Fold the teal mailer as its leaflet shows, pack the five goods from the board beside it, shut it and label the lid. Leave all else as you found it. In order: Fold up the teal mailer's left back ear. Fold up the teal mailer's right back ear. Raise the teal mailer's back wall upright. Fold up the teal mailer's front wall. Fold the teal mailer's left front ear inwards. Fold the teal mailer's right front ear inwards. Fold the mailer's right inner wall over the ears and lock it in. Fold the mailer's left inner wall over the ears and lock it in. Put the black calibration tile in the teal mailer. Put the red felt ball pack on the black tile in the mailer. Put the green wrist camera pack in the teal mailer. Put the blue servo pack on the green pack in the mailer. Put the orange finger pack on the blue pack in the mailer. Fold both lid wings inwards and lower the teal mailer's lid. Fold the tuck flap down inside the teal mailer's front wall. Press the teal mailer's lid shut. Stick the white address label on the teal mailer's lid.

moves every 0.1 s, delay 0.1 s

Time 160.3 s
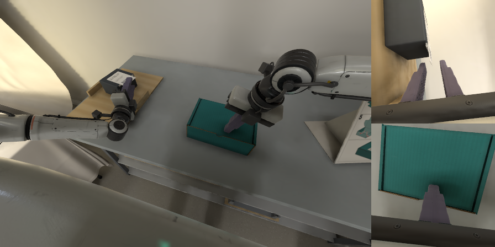C552 R537597318482596522592524468000e608514261 L438595384494500600500400500030e385554288 E517552

L496500514
L497500509
L498500505
hold
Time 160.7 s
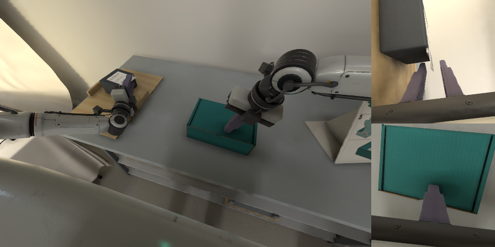C552 R537597318482596522592524468000e608514261 L436595390494500600500400500030e386554290 E517552

hold
L500501500500500500469
hold
hold
hold
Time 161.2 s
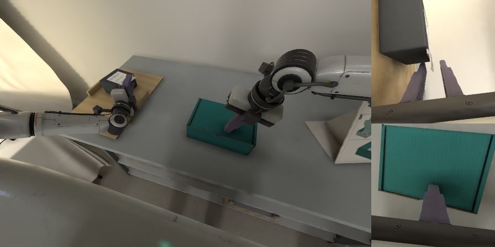C552 R537597318482596522592524468000e608514261 L436595390494500600500400500030e386554290 E517552

hold
hold
hold
hold
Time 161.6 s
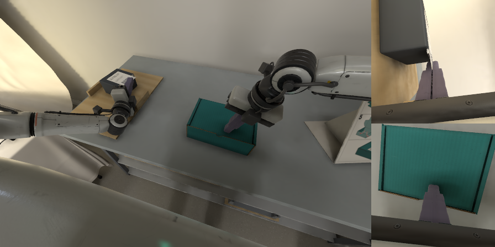C552 R537597318482596522592524468000e608514261 L436595390494500600500400500000e386554290 E517552

R500502500 L501495500
R500499500 L501490499
R500495500 L503482498
R500490500500500500510 L505476497500501500500
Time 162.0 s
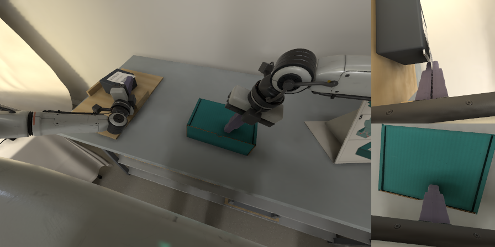C552 R537596318482596521592524468000e608514261 L436593390494500600500400500000e386553289 E517552

R501484500501500500508 L513477492500505500500
R502481501501500500511 L523484484500509500500
R503480502501500499500e498486497 L534491476500513500500
R505481502501500497516e498486497 L542498471500517500500
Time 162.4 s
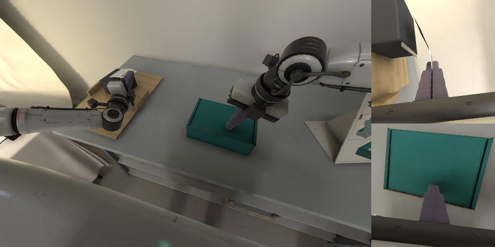C552 R537590318482596522592524468001e609512259 L442584386501500600500400500000e382549287 E517552

R505481502501500497500e498488497 L545500469501519500500
R506482503501501497505 L546501469501519500500
R506482503501501497500 L546500469500519500500
R506482502502500497506 L546501469500519500500e500498501
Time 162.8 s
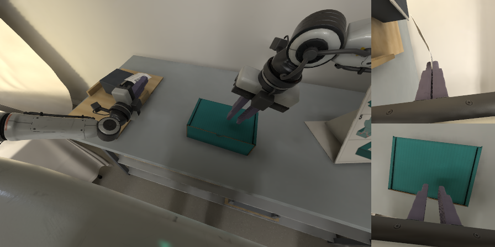C552 R540582319486596524592521468022e608506258 L461583373528500596500400500000e380548285 E517552

R507482503502500497500 L546501469500519500500
R507482503501501497504 L546499469500519500500
R506482503501501498500 L545500468500519500500
R506482502502500498500 L546500468500519500500
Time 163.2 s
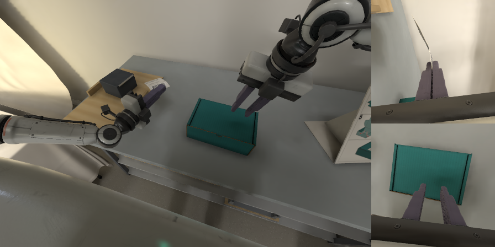C552 R543574320491596526593518468032e607502256 L481583359553500585500400500000e381548285 E517552

R506484502502500497500 L546501469500519500500
R506486502501501497503 L546500469500519500500
R504488503 L545500469500519500500
R504491502501500499500 L545500469500519500500e515505514
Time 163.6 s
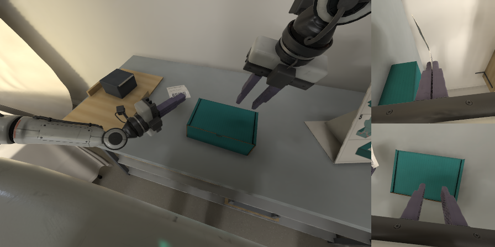C552 R545567321494596528593515467035e607499255 L501583345575500566500400500000e384551288 E517552

R502494501501500499500 L545500469500519500500e517504516
R501497500 L545500469500519500500
L544501469500518500500
L542500470500517500500
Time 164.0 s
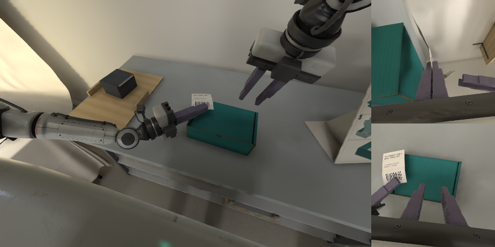C552 R546564322496596529593514467035e607497254 L521584331590500543500400500000e391554295 E517552

L536499475500515500500
L529500481500512501500
R500500500 L520500486500509501500
L511500491500505500500
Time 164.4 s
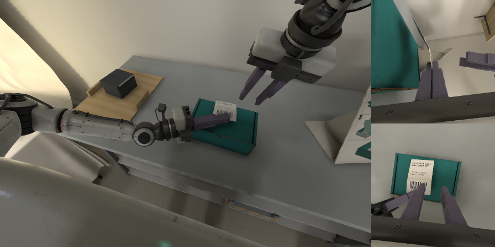C552 R546564322496596529593514467035e607497254 L537584320598500522500400500000e401557301 E517552

L505500497500502500500
hold
L500500500
hold
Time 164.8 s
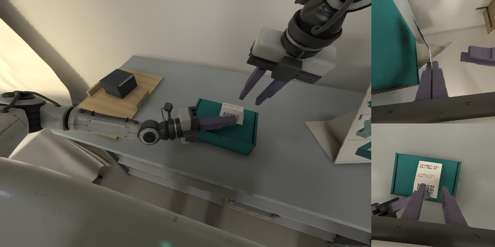C552 R546564322496596529593514467035e607497254 L540584318599500517500400500000e403557302 E517552

R500500501
R500504504500500499500 L500503500e503497503
R500510508499500498500 L501507500e503499503
R499520516498501496500 L501512500500501500500
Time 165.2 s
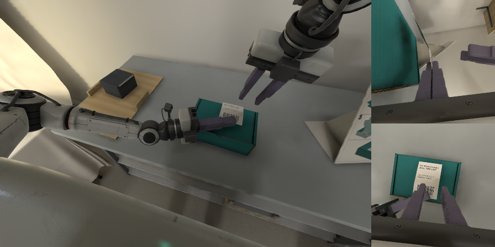C552 R546565323497596529594513467035e606498255 L540585318599500517500400500000e404557303 E517552

R499528523498501495500 L501517500
R499533527498501494500 L501514500
R500535529499502494500 L501509500
R499536524499501495500 L501505500
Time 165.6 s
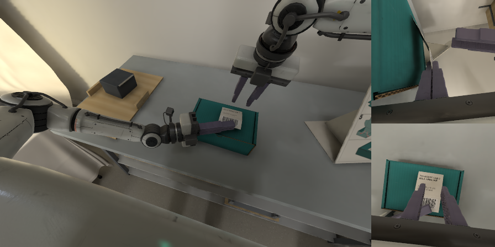C552 R546578333505597525594504465035e599502264 L541590318599500516500400500000e406558303 E517552

R499536517499501496500
R500532509e490512510 L500500500
R500526503
R501517501
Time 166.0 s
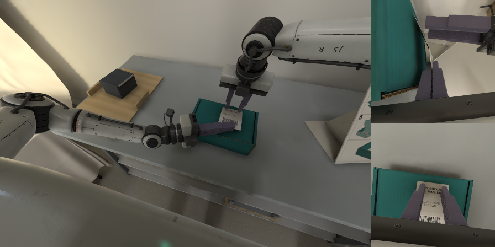C552 R546593339510597523593499464035e591509271 L541591318599500516500400500000e406559303 E517552

R500511500 L500500500500500500510
R500505500 L500500500500501500509
hold
hold
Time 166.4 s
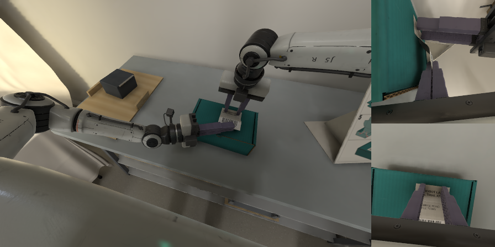C552 R546596339509597524593500464035e591511272 L541591318599500516500400500000e407559304 E517552

hold
hold
hold
hold
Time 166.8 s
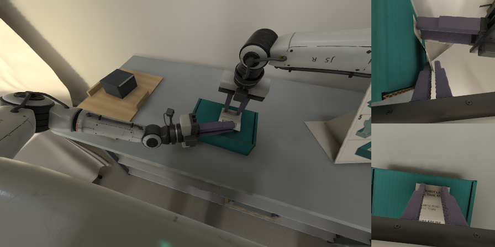C552 R546596340510597524593500464035e591511272 L541591318599500515500400500008e407559304 E517552

hold
L497500493
L494500485
L491502477
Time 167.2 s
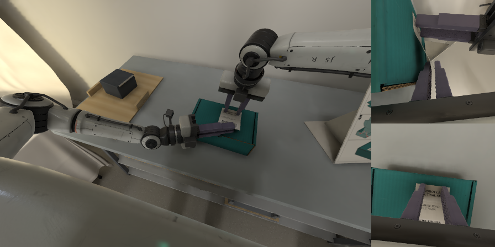C552 R546596340509597524593500464035e591511272 L540591316599500515500400500008e406559303 E517552

L490505473499499501500
L493513482499499507500e491503493
L498520493498500513500
R499505497 L500523499497501514500
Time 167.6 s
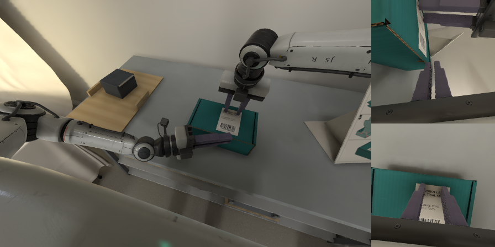C552 R546596340510597524593500464035e591511272 L537593308598506517506400500006e401562299 E517552

R498506493 L499526499496501513500
R494506485 L502509502499501506500
R491507475
R489507471
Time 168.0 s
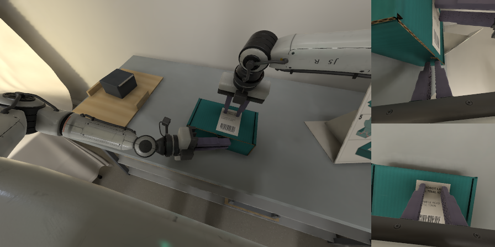C552 R544596336510596525593500464035e591510271 L537601306597521515520402503009e402558302 E517552

R489507471
R489507470
R489507471
R491507476
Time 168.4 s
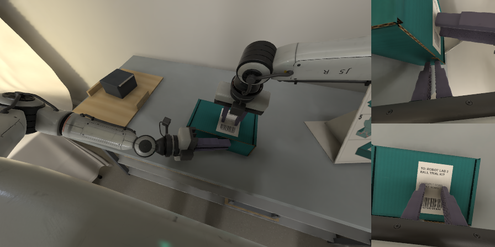C552 R541596326510596526593500464035e593508270 L537601306597521514521402503008e402557302 E517552

R493506480
R496506486
R498506493
hold
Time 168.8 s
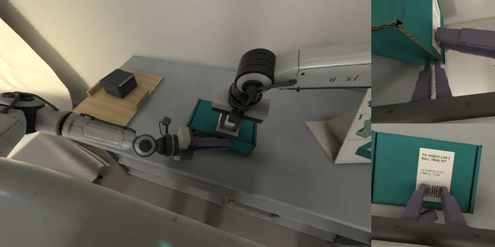C552 R539596321510596526593500464035e594507269 L537601306597521514521402503008e402557302 E517552

hold
R499498496498500501509
R500488496498500501530 L500499504500499500516
R504470496501500502500e509484488 L494499498500499500500
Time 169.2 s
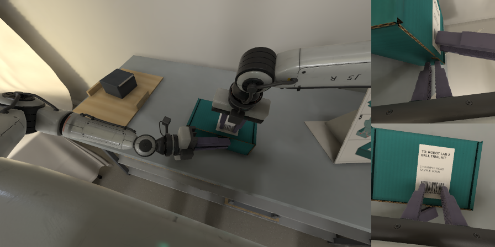C552 R538595319509597524593500464035e594507269 L537601307597521515521402503008e402557302 E517552

R508458491502499503540e519478478 L485499494500499500536
R515454485504499506540e530481468 L471495498500499500500
R519456481505499508530e538487460 L460490505500498501540
R520460481505499507500e536492459 L456487511500498501540
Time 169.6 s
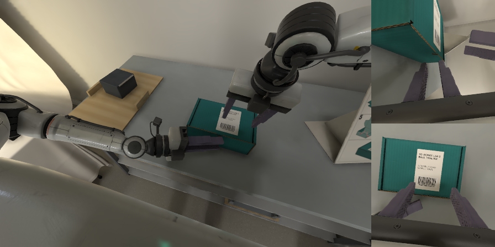C552 R543578315503596529593508465088e602499259 L527599306596521516521402504036e396555298 E517552

R518465482504499507500e530496461 L457487514500498501536e466476472
R514472486503499505500e523499468 L457488516499498502500e473465480
R511481490502499503500 L457485517500498501500e476460480
R506489494501500502500 L456486517500498501507
